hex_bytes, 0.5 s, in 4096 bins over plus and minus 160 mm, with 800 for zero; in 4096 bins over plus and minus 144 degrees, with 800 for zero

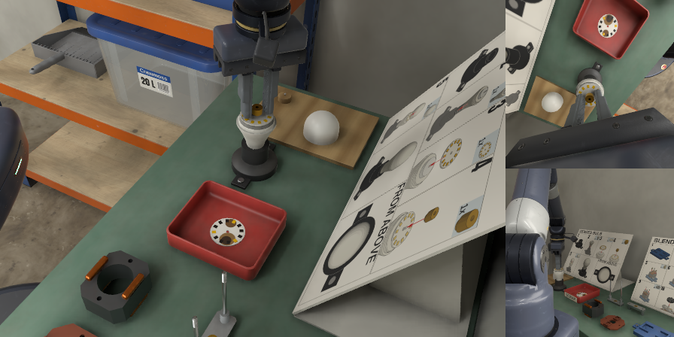R 21 431 563, 0 100 0, -94 0 -33, 21. Camera 547, 2 70 71, 100 -3 0

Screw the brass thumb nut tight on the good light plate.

7FD8038018018034B7CE8
